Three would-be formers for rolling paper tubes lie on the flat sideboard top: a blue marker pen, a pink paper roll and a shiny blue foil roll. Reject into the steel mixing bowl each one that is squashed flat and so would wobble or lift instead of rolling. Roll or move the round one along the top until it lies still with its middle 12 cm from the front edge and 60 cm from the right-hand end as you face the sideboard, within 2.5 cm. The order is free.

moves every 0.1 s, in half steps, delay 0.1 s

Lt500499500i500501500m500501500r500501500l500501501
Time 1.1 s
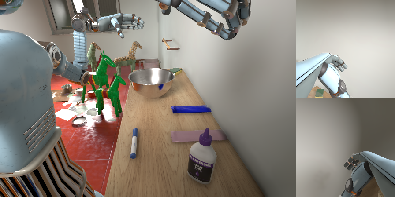C529 R521499329536563569582514444108t516523626i525655627m507655627r489656622l472656603e463502255 L480515457569555453431532436108t516477626i525345627m507345627r489344622l472344603e398574462

L504502488502504504500t500492502i500512500m500512500r500512500l500508503
L513506470504510508500t500490502i500512500l500509503
L528510449502514512500t500490500i500512500m500512500r500512500l500512501
L541510429499520516500t500488500i500512500m500512500r500512500l500511499
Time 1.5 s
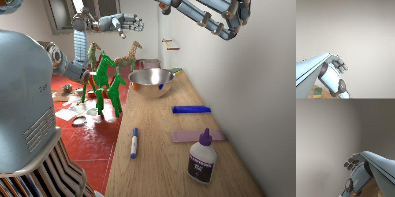C529 R522499329536563569582514444108t516523626i525655627m507655627r489656622l472656603e463502255 L482516452565558451426530439097t516469628i525356627m506356627r489355622l472353607e399573463

L549510416499522520500t500490500i500512500m500512500r500512500l500511499
L553510410497522522500t500492499i500512500m500512500r500512500l500511499
L552512406497524522500t500494499i500512500m500512500r500512500l500512500
L548512404499524520500t500496499i500511500m500512500r500511500l500510500
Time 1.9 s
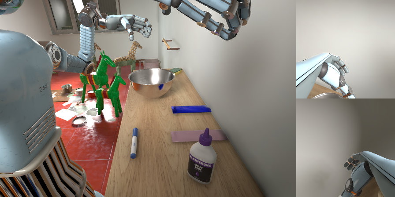C529 R522499329536563569581514444108t516523626i525655627m507655627r489656622l472656603e463502255 L492519433546566440414517453071t516458628i525371627m506371627r489371622l472369606e406561470

L540514405503526522500t500490500i500505500m500505500r500505500l500505500
L530516405505528522500t500489500i500504500m500504500r500504500l500502500
L517514409507528522500t500488500i500502500r500502500l500501500
L505512414507528520500t500499500i500503500
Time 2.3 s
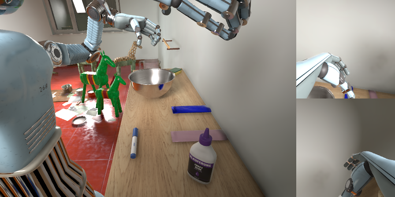C529 R522499329536563569581514444108t516523626i525655627m507655627r489656622l472656603e463502255 L499523412521574436404502471052t516448628i525380627m506380627r489379622l472377606e415544474

L491508418507530518500t500494500i500507499m500504499
L477502417507530518500t500498500i500502500m500501500e526424495
Re498500498 L461498416505530518500t500491500i500504500m500502500e522426491
L447494414503530516500t500498500i500496501m500498501e520434489
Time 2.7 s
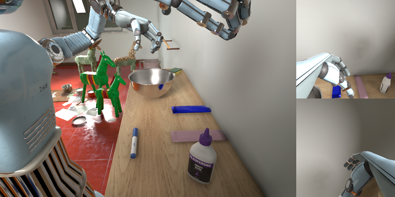C529 R522499329536563569581514444108t516523626i525655627m507655627r489656622l472656603e463502255 L495525394495579439401488492042t516443628i525385627m506383627r489380622l472377606e422525474

L437496416501528516500i500496500m500498500
L433500417501524518500
L433510417505518520500e579480469
L437518416509512522500e610488452
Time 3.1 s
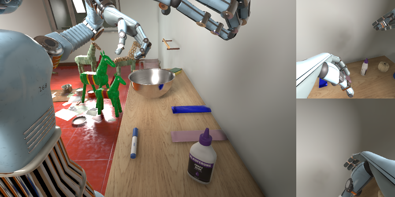C529 R521499329536563569581514444108t516523626i525655627m507655627r489656622l472656603e463502255 L480525376473578444404475510043t516441628i525381627m506381627r489380622l472377606e428513471

L445530412515508523500e631484429
Re502502502 L455538408523502519500
L467544413530496513500
L479550419534494507500
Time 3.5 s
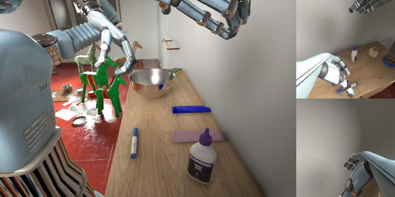C529 R521499329536563569581514444108t516523626i525655627m507655627r489656622l472656603e463502255 L469533358460580457409459508043t516441628i525381627m506381627r489380622l472377606e455508455

L487552427536492501500
L492556436536492495500e559456358
L496562444534494491500e533452371
L500568452532494489500e513448378
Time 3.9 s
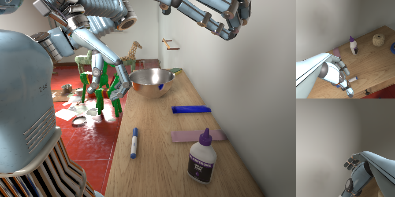C529 R522499329536563569581514444108t516523626i525655627m507655627r489656622l472656603e463502255 L467546343461590478409459491043t516441628i525381627m506381627r489380622l472377606e475498423

R498498500 L503574462533496487500e498448382
L507580470533500483500e496466384
L511584482531504481500e494484392
L514588497529510481500e494504404
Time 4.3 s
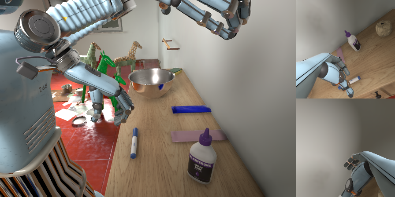C529 R521499329536563569581514444108t516523626i525655627m507655627r489656622l472656603e463502255 L468563337472596502406473480043t516441628i525381627m506381627r489380622l472377606e476488397

L522586513525514481500e501522430
L527578529521518479500
L528566545519522479500
L528556555517522481500
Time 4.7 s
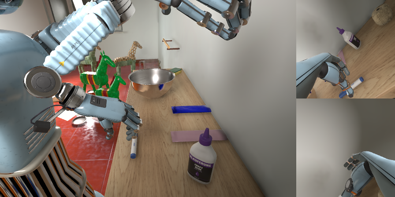C529 R522499329536563569581514444108t516523626i525655627m507655627r489656622l472656603e463502255 L475581342489597522401492487043t516441628i525381627m506381627r489380622l472377606e476492380

L524544557517520485500
L520536549517516487500
L517528539516512491500
L513520531514508493500
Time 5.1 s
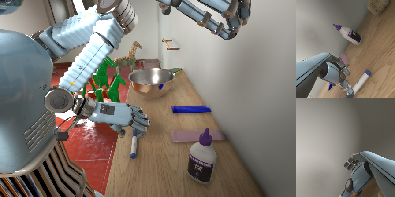C529 R521499329536563569582514444108t516523626i525655627m507655627r489656622l472656603e463502255 L481590354505593535400505501043t516441628i525381627m506381627r489380622l472377606e478498379

L507512518510504496500
hold
L500500502
hold
Lt500501499i500501500m500501500r500501500l500501500
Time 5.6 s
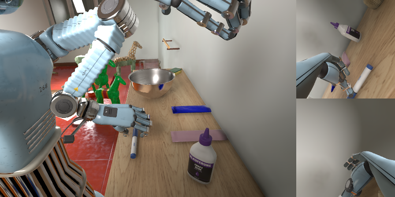C529 R521499329536563569582514444108t516523626i525655627m507655627r489656622l472656603e463502255 L483592357508591541400507504043t516441628i525381627m506381627r489380622l472377606e478500378

L500508500t500497499i500505500m500505500r500505500l500505500
L500522502e500518488
L500532502500498498500t500499500i500501500m500501500e505526484
L502534500t500495500i500503500m500501500e505528484
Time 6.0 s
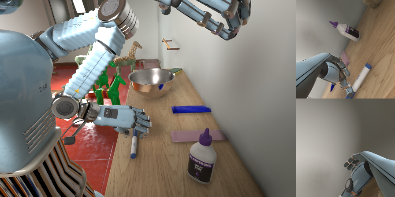C529 R521499329536563569581514444108t516523626i525655627m507655627r489656622l472656603e463502255 L483594357508591541400507504037t516438627i525385627m506385627r489384622l472381606e478502377

L500528500t500499500i500501500
L500522502t500496500i500503500m500502500
L500512500t500494499i500505499m500503499
Lt500500499i500499501m500501500
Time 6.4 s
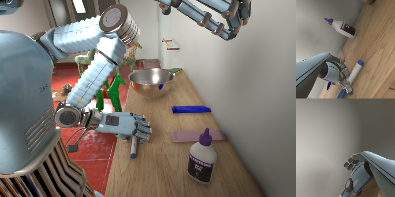C529 R522499329536563569582514444108t516523626i525655627m507655627r489656622l472656603e463502255 L483600358509591541400508503033t516436627i525387627m506386627r489385622l472382606e479507374

Lt500502500m500499500
Li500497501
Lt500499500i501499501m500501500r500501500l500501500
Lt500490500i501511501m500512500r500512500l500512500
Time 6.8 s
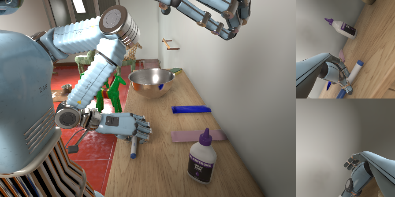C529 R521499329536563569582514444108t516523626i525655627m507655627r489656622l472656603e463502255 L483600357509591541400509503032t516435627i524387627m506386627r489385622l472382606e479508374

Lt500489500l500512500
Lt500493500i500501500m500499500r500506500l500505500
L496508502500500504500t500499499i499500500m500497500r500502500l500502500
Lt500498498i499501500m500498500r500501500
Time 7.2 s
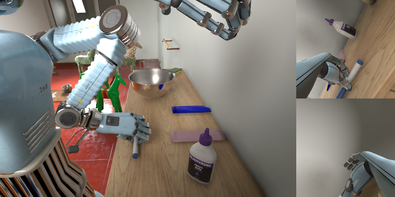C529 R521499329536563569582514444108t516523626i525655627m507655627r489656622l472656603e463502255 L484600357510591541400509503015t516426627i525393627m506395627r489396623l472393606e479508374

L498506502t501497497i500503500m500502500
Lt501495498i500507500m500505500r500502500l500502500
Lr500504500l500504500
hold
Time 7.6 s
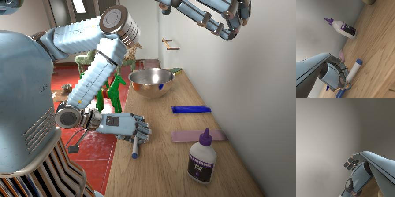C529 R521499329536563569581514444108t516523626i525655627m507655627r489656622l472656603e463502255 L484600357509591540400508503014t516423625i524393626m506394627r489397623l472394606e479508374

hold
L498506504
L505500516
L515496533
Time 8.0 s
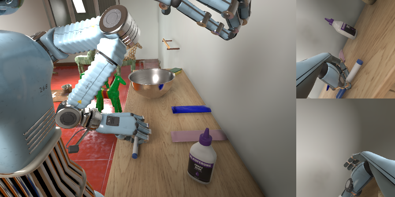C529 R521499329536563569582514444108t516523626i525655627m507655627r489656622l472656603e463502255 L484600357509591540400508503012t516423626i525394627m506395627r489400623l472397606e479507374

L528496549
L538496557500502500500i500503499
L536498555i499504499e502472552
L530500547e500480544
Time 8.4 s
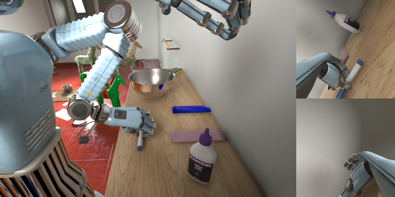C529 R521499329536563569582514444108t516523626i525655627m507655627r489656622l472656603e463502255 L488600365508591541400507504012t516423626i525394627m506395627r489400623l472397606e480504384

L523502535e501490534
L517504525
L509502514
hold
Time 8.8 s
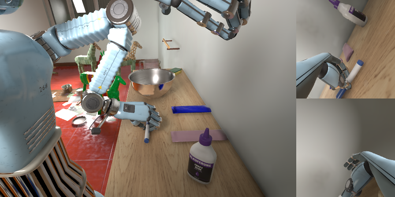C529 R521499329536563569582514444108t516523626i525655627m507655627r489656622l472656603e463502255 L495600375508591540400507504012t516424626i524395627m506395627r489400623l472397606e480501392

Li500503500
Lt500497499m500501499
Li500502500
L498500500t500499500i500501500m500501500
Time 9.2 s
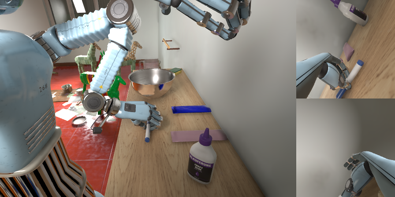C529 R521499329536563569581514444108t516523626i525655627m507655627r489656622l472656603e463502255 L495600376509591540400508504012t516424626i525395627m506395627r489400623l472397606e480500393

Lt500501500i500499500m500499501r500499500l500499500
L500498500t500504500i500497500m500497500r500496500l500496500
L502494500t500504502i500495500m500495500r500494500l500494500
L510480496498506504500t501514501i500483500m500484500r500479500l500482500
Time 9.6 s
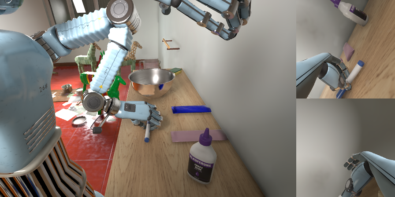C529 R521499329536563569582514444108t516523626i525655627m507655627r489656622l472656603e463502255 L495600376509591540400507504017t516426626i525393627m506393627r489398623l472395606e480500393

L518460493498512506500t501528501i500474500m500481501r500471499l500475501
L526438491498518508500t501530500i500474500m500475501r500475501l500472500e464414551
L530426489496526512500t500520499m500481499r500482499l501483500
L530428491498532512500t500508498r500490500e444428602
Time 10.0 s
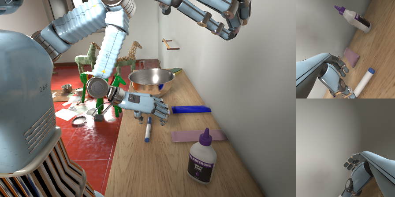C529 R522499329536563569582514444108t516523626i525655627m507655627r489656622l472656603e463502255 L499592374508592539401503512066t516452629i525367628m507372629r489370623l472369608e476489400

L528436497500534510500t500502498r500494499l500495499e446458612
L526450499500536506500l500496499e448472596
L524460499500536504500
L524470501502536504500
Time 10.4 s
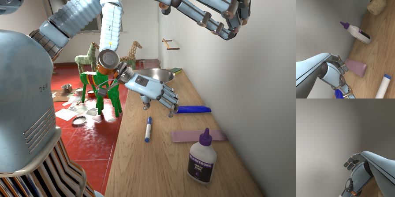C529 R522499329536563569582514444108t516523626i525655627m507655627r489656622l472656603e463502255 L506578373510593536407496537083t516460627i525361627m507361627r489360622l472358606e464477421

L526476503502536502500
L528484503500536500500
L530490499498536500500
L534494497498536500500
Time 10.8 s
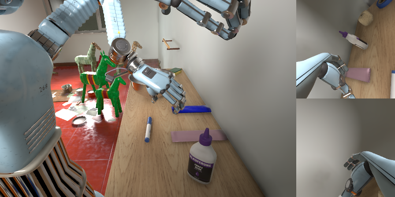C529 R521499329536563569582514444108t516523626i525655627m507655627r489656622l472656603e463502255 L513572373519593532424494564083t516460627i525361627m507361627r489360622l473358606e456475433

L536498495498536498500
L538502493498536498500
L542506492496536498500
L546512490496536500500
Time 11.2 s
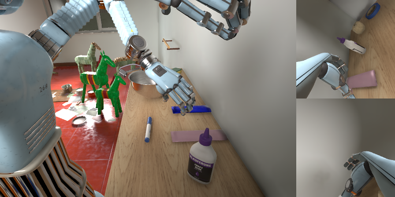C529 R521499329536563569582514444108t516523626i525655627m507655627r489656622l472656603e463502255 L522572371528593525445495583083t516460627i525361627m507361627r489360622l473358606e455478437

L546518488496536500500
L549524484494536502500
L549528482492536504500
L547536482492534504500
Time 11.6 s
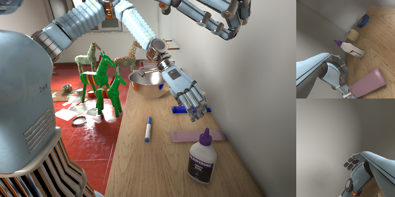C529 R521499329536563569581514444108t516523626i525655627m507655627r489656622l472656603e463502255 L533577368532594513470497595083t516460627i525361627m507361627r489360622l473358606e462487437

L543542484494530506500
L535546485494526508500
L526544489494524506500
L518540493496518506500
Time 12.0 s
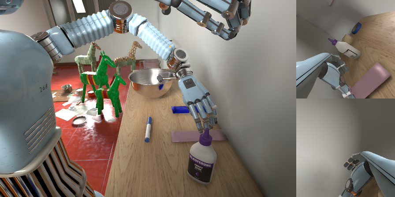C529 R522499329536563569581514444108t516523626i525655627m507655627r489656622l472656603e463502255 L541586364529596501493501600083t516460627i525361627m507361627r489360622l473358606e472501431

L512532496498512506500
L506518498498506502500
hold
hold
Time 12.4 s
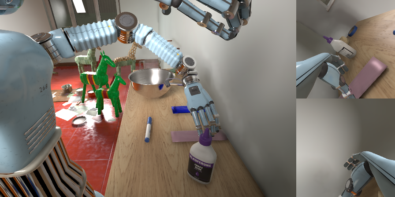C529 R522499329536563569581514444108t516523626i525655627m507655627r489656622l472656603e463502255 L543592363526597497502503600083t516460627i525361627m507361627r489360622l473358606e477511426

hold
L500514500t500496500i500505500m500505500r500505500l500505500
L498526502t500498500i500501500m500501500
L498532502t500497500i500503500m500504500l500503500
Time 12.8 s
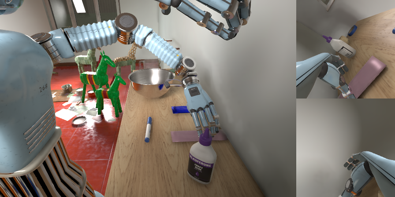C529 R521499329536563569582514444108t516523626i525655627m507655627r489656622l472656603e463502255 L543594363526597497501503600078t516458627i525364627m507363627r489363622l473361606e477512426

L498528500t500498500m500501500
L498524500t500499500i500500499m500501500
L500516500i500501500m500501500
Lt500501500
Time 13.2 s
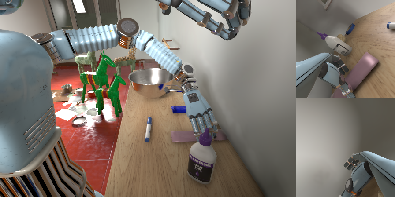C529 R522499329536563569582514444108t516523626i525655627m507655627r489656622l472656603e463502255 L543600363526597497501503600075t516456628i525364627m506365627r489365622l473362606e478517426

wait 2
Lt500494500i500507500m500506500r500506500l500506500
Lt500499500i500501500m500501500
Lt500497500i500503500m500501500r500506500l500505500
Lt500495500i500505501m500502500r500505500l500504500
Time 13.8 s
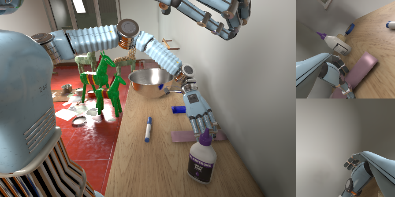C529 R521499329536563569582514444108t516523626i525655627m507655627r489656622l472656603e463502255 L543600363526596497501503600069t516453628i525368627m506368627r489368622l473366606e478517426

L500502500t500494501
Lt500495501i500505501m500503500l500503500
Lt500496500i500505500m500503500r500502500l500502500
hold
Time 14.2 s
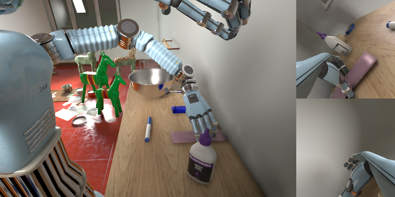C529 R521499329536563569581514444108t516523626i525655627m507655627r489656622l472656603e463502255 L543600363526596496501503600062t516448628i525370627m506370627r489374622l473371606e478518426

Lt500497499i500504500m500502500r500502500l500502500
Lt500496500i500505500m500503500r500503500l500503500
Ll500503500
Lt500495500i500506500m500504500r500503500l500503500
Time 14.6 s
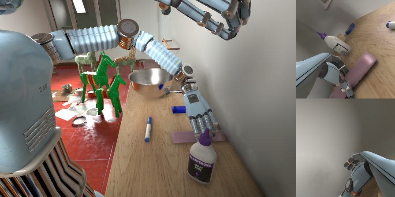C529 R521499329536563569582514444108t516523626i525655627m507655627r489656622l472656603e463502255 L543600363526596497501503600057t516446628i525372627m506372627r489376622l473374606e478518426

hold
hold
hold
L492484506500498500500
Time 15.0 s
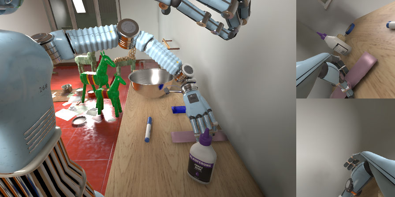C529 R521499329536563569582514444108t516523626i525655627m507655627r489656622l472656603e463502255 L543600363526596497501503600056t516445628i525374627m506374627r489378622l473377606e478517426

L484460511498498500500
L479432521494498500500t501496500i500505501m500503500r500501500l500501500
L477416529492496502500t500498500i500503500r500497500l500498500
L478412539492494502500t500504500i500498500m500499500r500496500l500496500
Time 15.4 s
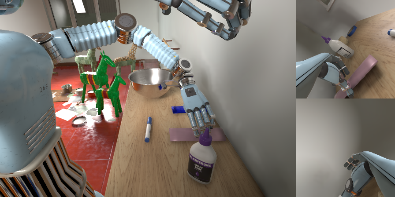C529 R522499329536563569582515444108t516523626i525655627m507655627r489656622l472656603e463502255 L540592365527596495500505600048t516442628i525378627m506376627r489379622l473377606e475511431

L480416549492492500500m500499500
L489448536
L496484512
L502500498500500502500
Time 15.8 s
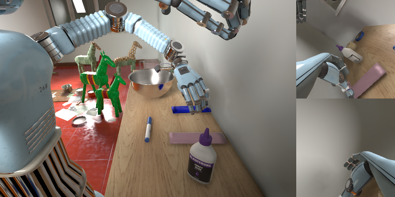C529 R521499329536563569582514444108t516523626i525655627m507655627r489656622l472656603e463502255 L536576374527596492495510599053t516445628i525376627m506376627r489376622l472373606e466501441

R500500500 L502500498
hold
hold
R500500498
